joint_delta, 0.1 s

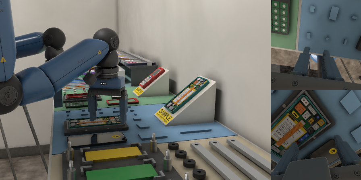R joints -33 -6 120 0 -114 -29, 334 -50 39, 0 0 -100, 88 -47 0, 84. L joints -26 -39 142 0 -103 -153, 186 162 39, 0 0 -100, 1 -100 0, 30. Torso joints 699. Base. Camera 224 -891 314, 22 95 -22, 97 -23 0

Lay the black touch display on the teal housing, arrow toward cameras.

R509483517500501581500 L499500500500500501500 B500500500
